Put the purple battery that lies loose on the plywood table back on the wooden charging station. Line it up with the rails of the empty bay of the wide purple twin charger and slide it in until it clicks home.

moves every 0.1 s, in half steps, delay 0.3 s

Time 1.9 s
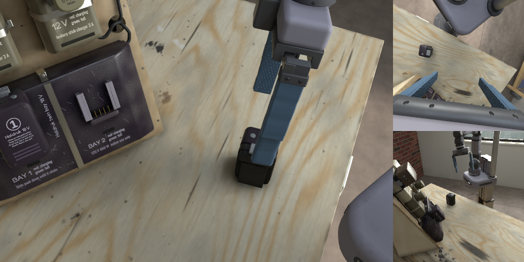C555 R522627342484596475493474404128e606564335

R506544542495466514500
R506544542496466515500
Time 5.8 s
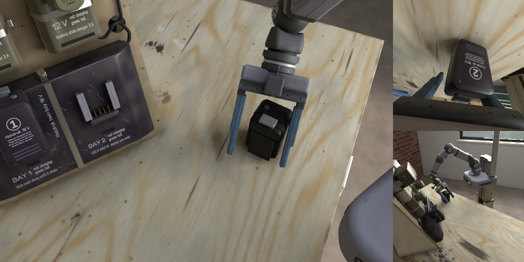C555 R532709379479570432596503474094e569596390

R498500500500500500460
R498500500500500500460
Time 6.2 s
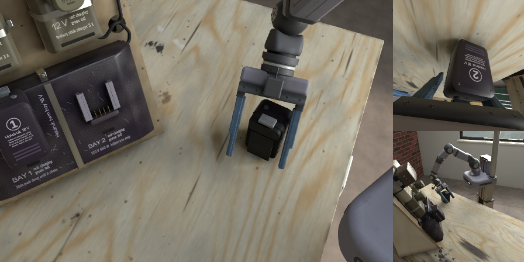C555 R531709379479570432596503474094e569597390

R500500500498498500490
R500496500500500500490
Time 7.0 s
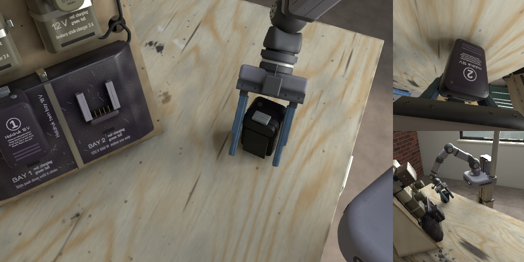C555 R530707378479570431596503474075e569596389

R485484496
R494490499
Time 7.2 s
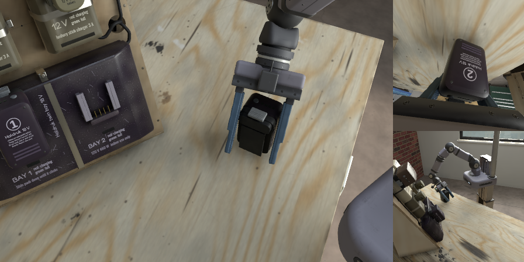C555 R527703377479570432596503474075e569593387

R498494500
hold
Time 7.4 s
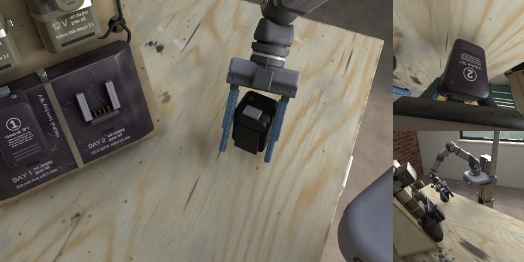C555 R525701376479570431596503474075e568592385

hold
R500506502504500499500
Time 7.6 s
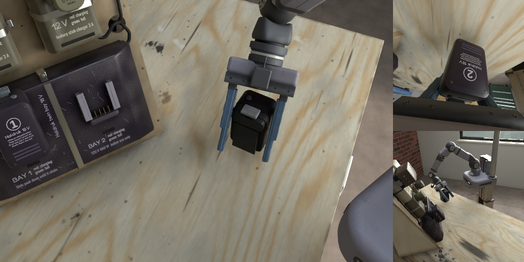C555 R524700376479570431596503474075e568592385

R502516501
R502526500
R500532500504500501500
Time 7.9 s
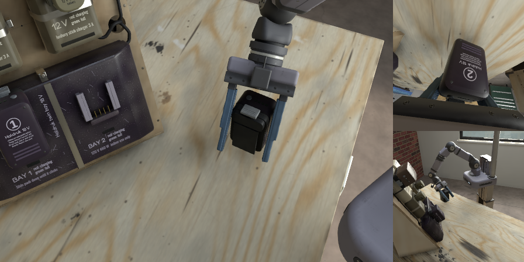C555 R524700376479570431596503474075e568592385

R500532502
R500524502
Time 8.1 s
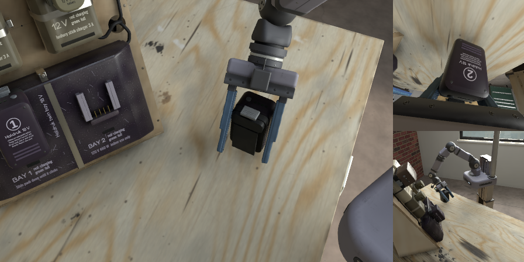C555 R524702376479570432596503474075e567592385

R500514502
R500508500502500500540
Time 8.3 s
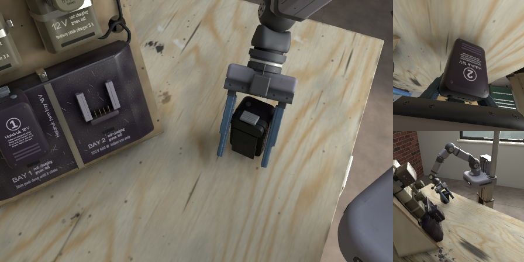C555 R524705376479570432596504474075e566594386

R500504500502500500540
R500502500502500500540
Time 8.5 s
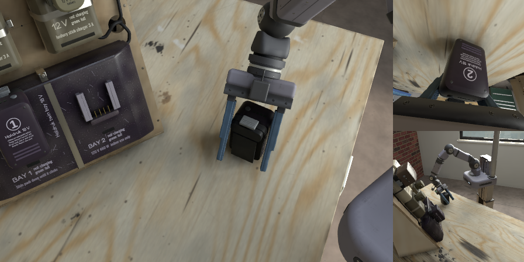C555 R524709376478570432596504474075e565596388

R500502500500500500514
hold
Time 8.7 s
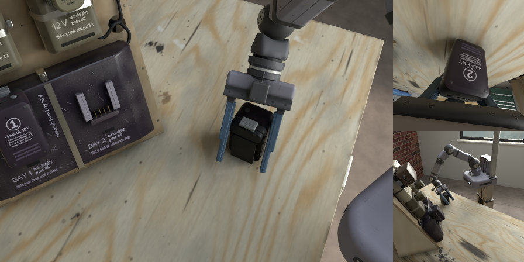C555 R524710376478570432596504474086e565597388

hold
hold
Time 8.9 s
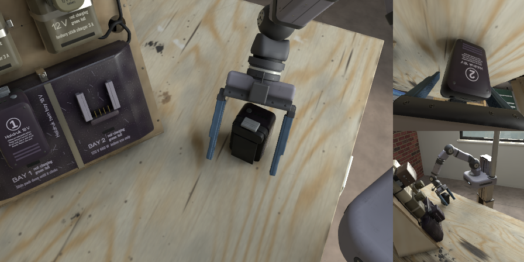C555 R524710376478571433596505474123e565597388

hold
R500498502
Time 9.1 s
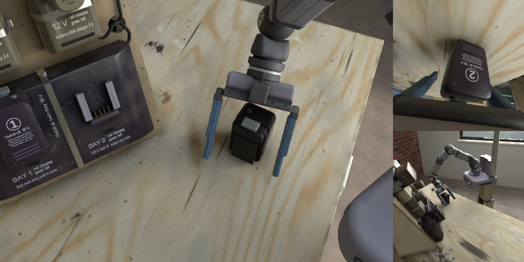C555 R524710376478571433596505474128e565597388

R504496509500502500500
R507494519500506498500
R512488534500510498500
R518482547500514498500
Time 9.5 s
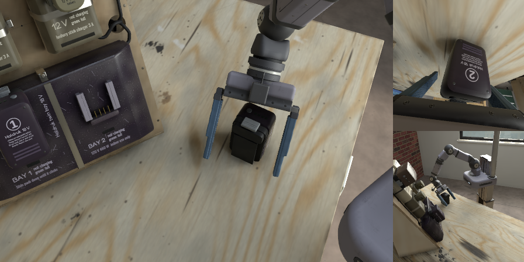C555 R524710376478571433596505474128e565597388

R522478558499516496500
R524476564499518496500
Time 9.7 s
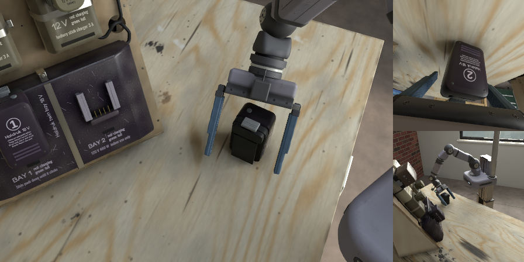C555 R525709377478571433596504473128e566597388

R523478560497516497500
R520480551498514499500
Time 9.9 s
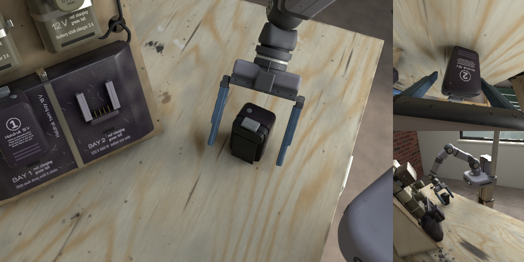C555 R527707383474571434594503467128e569596390

R515486537500510498500
R508492525500506498500
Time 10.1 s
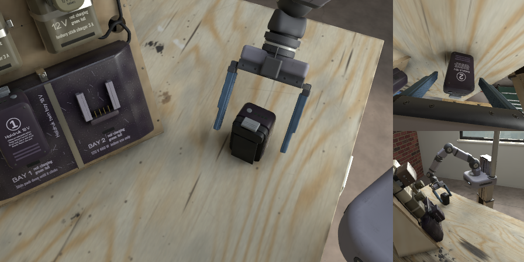C555 R530705390471571436592502460128e573596392

R503496512500504500500
hold
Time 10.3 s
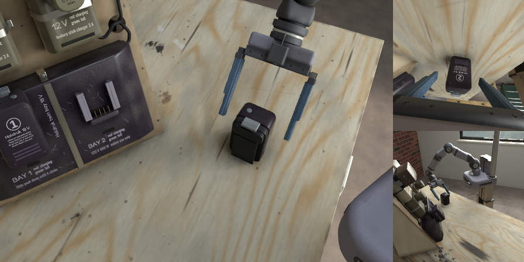C555 R532702396468570437589501455128e576596393

hold
hold
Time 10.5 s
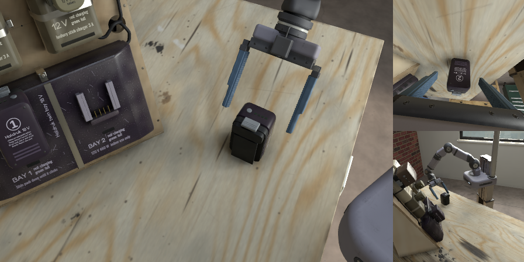C555 R533701399467571437588500453128e577597394

R497506495
R496512491500500500465
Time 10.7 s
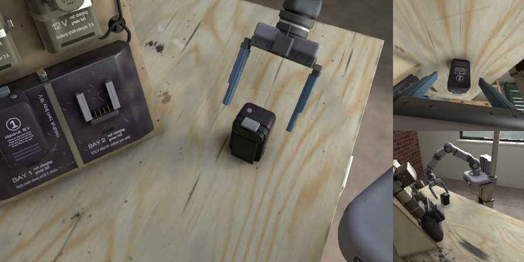C555 R533701399466571438588500452128e578596394

R492520483500502502500
R489524480
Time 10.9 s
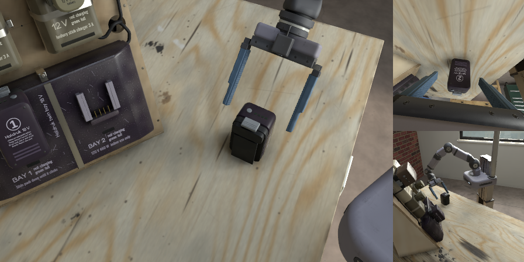C555 R533701399466571438588500452128e578596394

R489524480499502502500
R489524482
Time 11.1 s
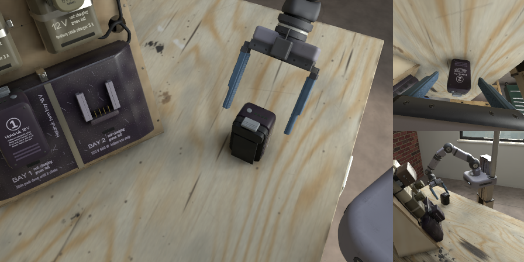C555 R532703398466571438588501452108e577597394

R493516487500500502500
R496508493
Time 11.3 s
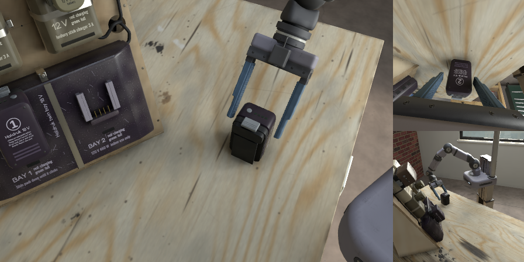C555 R531706396465570438587501451093e576597394

hold
hold
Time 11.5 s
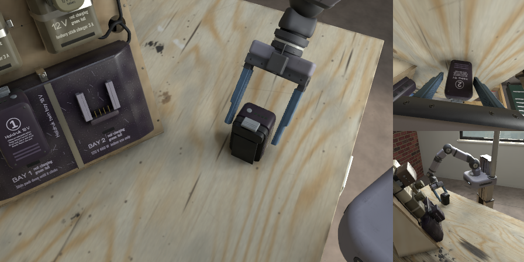C555 R530708394464570438587502451093e575599395

R500500500500500500460
R500500500500500500460
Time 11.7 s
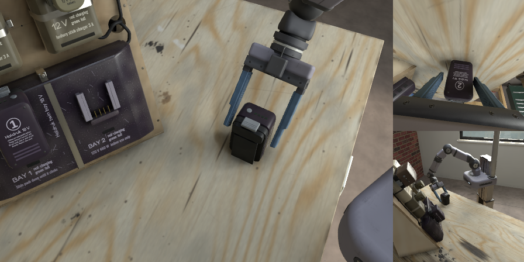C555 R530709393464570438587502451093e575599394

R500500500500500500460
R500500502500500500490
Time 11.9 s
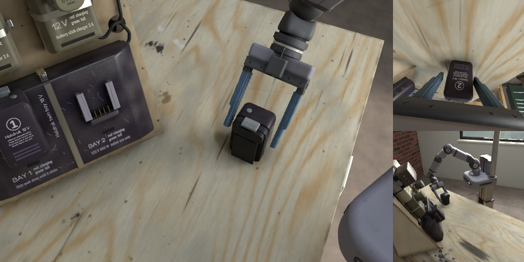C555 R530709393464570438587502451093e575599394

R500500502500500500490
R499494502500500500490
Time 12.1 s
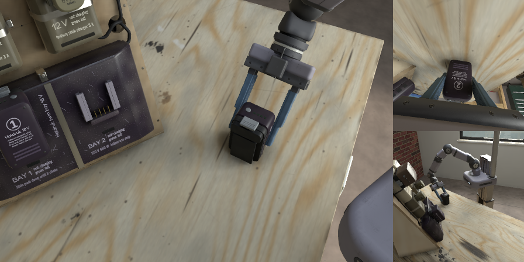C555 R530709393464570438587502451071e575599394

R498488500
R492476494
R487468489
R480462486
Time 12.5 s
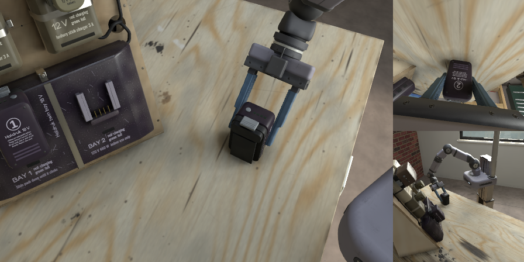C555 R530709393464570438587502451071e575599394

R476464485
R480472486
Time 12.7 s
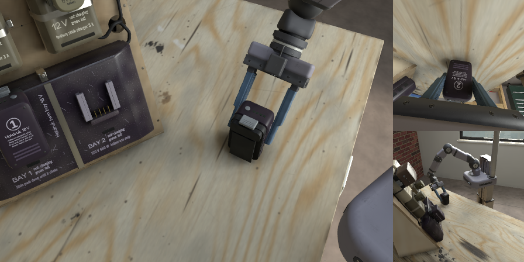C555 R529707393464570438587502451071e575597393

R486482491
hold
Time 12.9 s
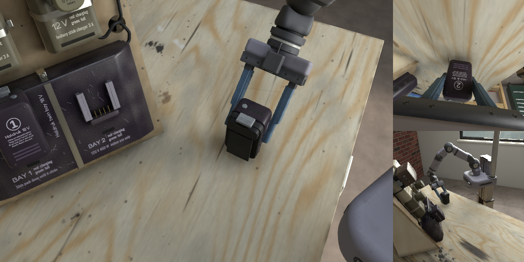C555 R527703391464570439587502451071e574594391

R498494500
hold
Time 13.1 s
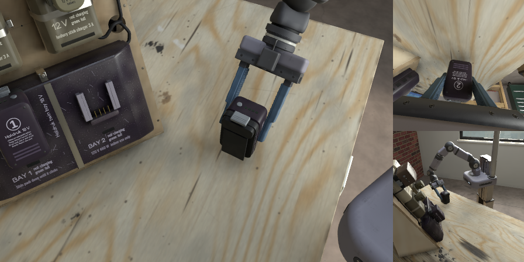C555 R524700390464570439587502451071e574593389

hold
R496492499500504498500
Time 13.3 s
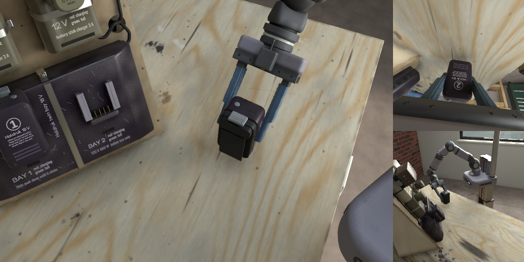C555 R523700389464570438587502451071e573592389

R489486498499508496500
R479476497500512492500
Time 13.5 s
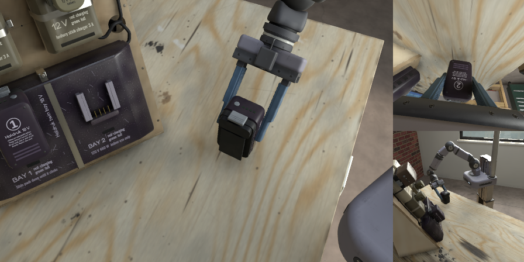C555 R523699389464570438587502451071e573592389

R470468495499516488500
R459460493498522484500
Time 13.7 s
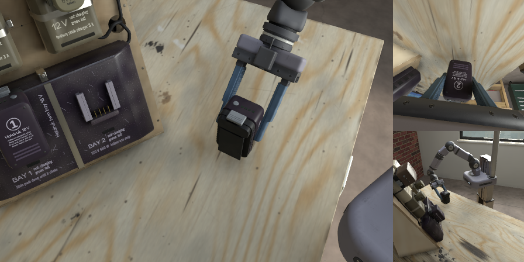C555 R523699389464570439587501450071e573592388

R453456495500528482500
R453456493499528480500
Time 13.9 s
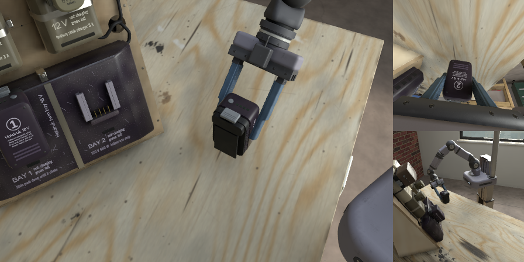C555 R520696389463572441583498445071e573590386

R455456492497530480500
R457458494498530482500
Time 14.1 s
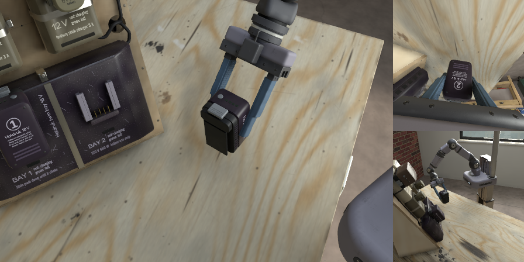C555 R515692388463574445577492437071e572587382

R459460493500530482500
R461462493500532482500
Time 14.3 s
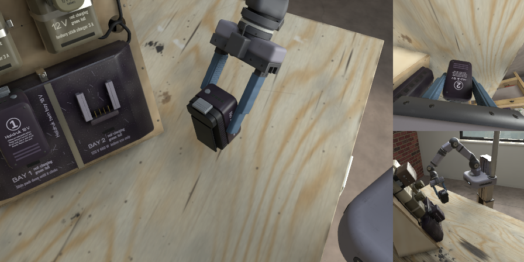C555 R511688387463577448571487431071e571584378

R463462492500532482500
R466464496500532484500
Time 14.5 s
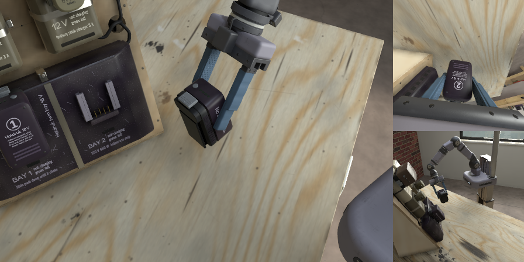C555 R506684387463579452562482423071e571581374

R468464495500532484500
R468464495500532484500
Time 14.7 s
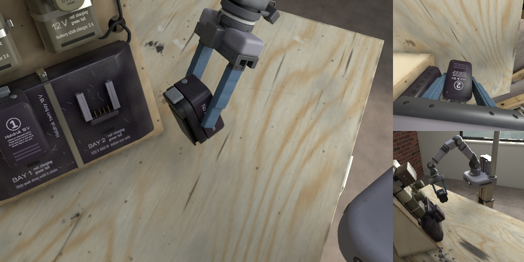C555 R501679386464583457547477415071e570579370

R468466497503534485500
R470466497503534487500
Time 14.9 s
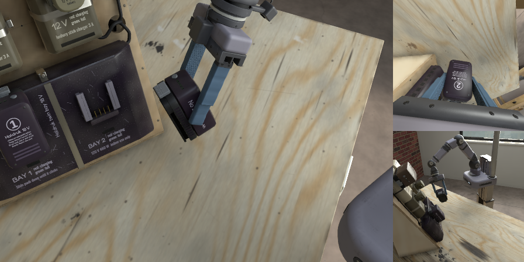C555 R498677385465585461538475411071e570577367

R472464496503534487500
R472462496503534489500
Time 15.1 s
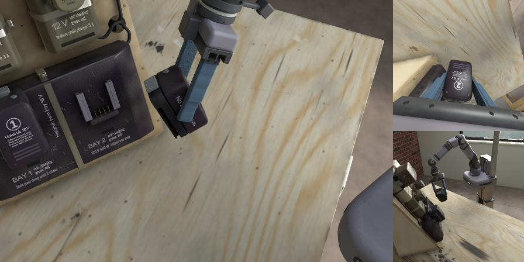C555 R493672385466588467522473406071e570576364

R472464496503534489500
R472464494505534488500
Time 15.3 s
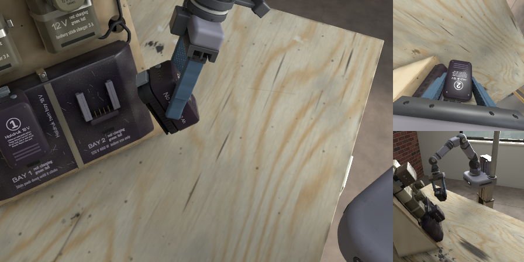C555 R491670384467590471511473404071e569575361

R470464495506536490500
R470464495506536492500
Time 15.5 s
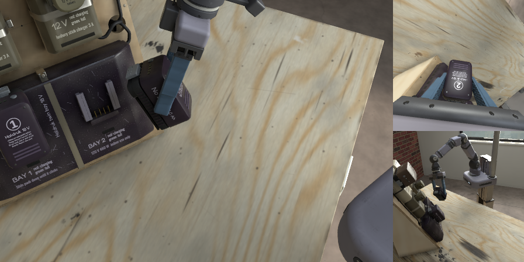C555 R487665384468592478494475403071e569574359

R470464497507536494500
R470466497509536494500
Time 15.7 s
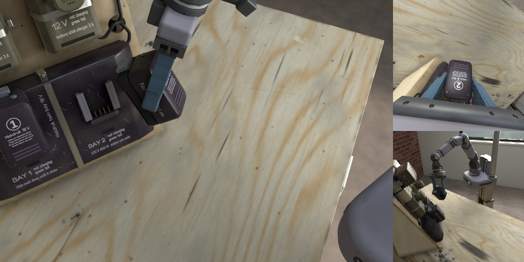C555 R483662383471594485480478404071e568574357

R468468497509534496500
R467472498510534498500
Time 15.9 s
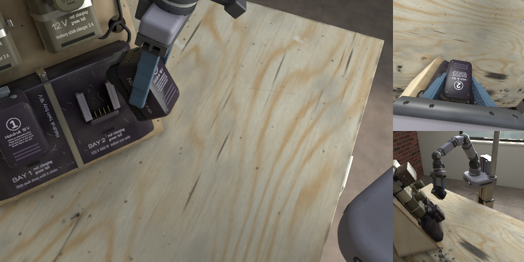C555 R481659383472595489470481407071e567574355

R465474500510536498500
R466478502510536498500
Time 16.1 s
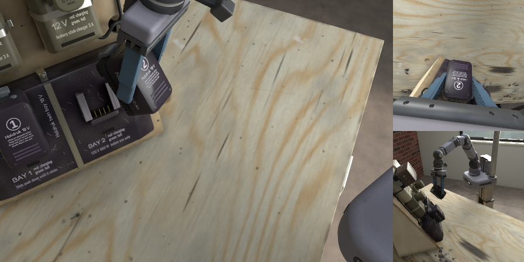C555 R477655382474597498454486412071e565575353

R464482505510534500500
R465486507513534501500
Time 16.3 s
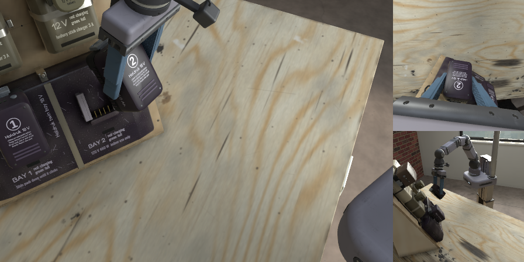C555 R473652382476597505442490419071e563576352

R467488508513534503500
R473492507511528503500
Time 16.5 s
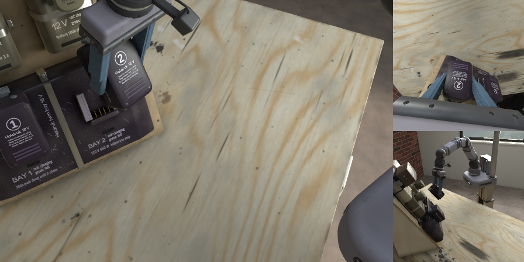C555 R469651383478597512432494427071e559578351

R477494508509522502500
R485496506507516502500
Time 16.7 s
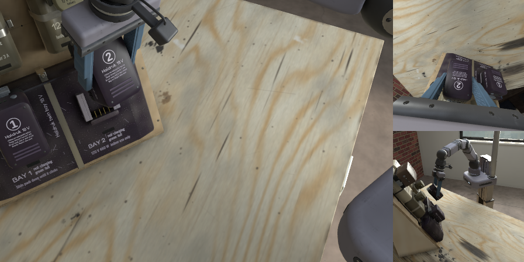C555 R466650383480596518425497434071e554582350

R491498504505510503500
hold
